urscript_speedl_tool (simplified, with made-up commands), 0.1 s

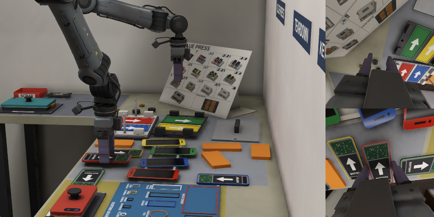R -169 528 1508, 0 100 0, -10 0 -100, 67. L 56 413 2070, 0 100 0, -13 0 -99, 43. Base. Camera 556, 0 25 97, 100 1 0

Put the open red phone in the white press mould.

right: speedl(in_tool([0.010, -0.125, -0.175, 0.00, 0.00, 0.00]), a=5)
right: rq_move(103)
left: speedl(in_tool([0.000, 0.000, 0.000, 0.00, 0.00, 0.00]), a=5)
left: rq_move(140)
set_base([0.000, 0.000, 0.00])
